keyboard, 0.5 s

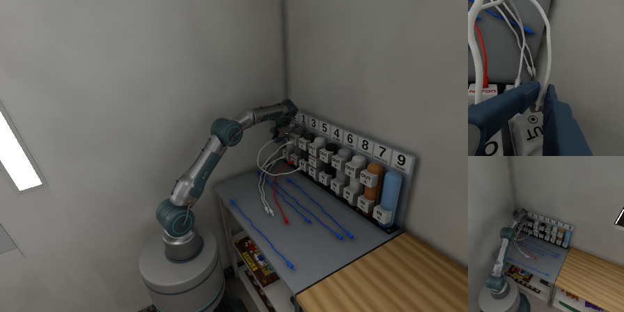R 147 666 1380, -24 84 49, -36 -54 76, 12. Base. Camera 867, -6 48 88, 99 13 0

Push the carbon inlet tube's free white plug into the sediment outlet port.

> d1 f1 x3
